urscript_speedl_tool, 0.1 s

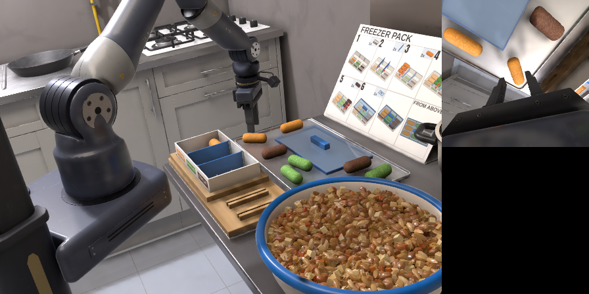R 21 524 1235, 0 100 0, -31 0 -95, 43. Base. Camera 1347, -6 43 90, 99 14 0

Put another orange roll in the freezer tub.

speedl(in_tool([0.000, 0.008, 0.081, 0.00, 0.00, 0.00]), a=5)
rq_move(155)
set_base([0.000, 0.000, 0.00])
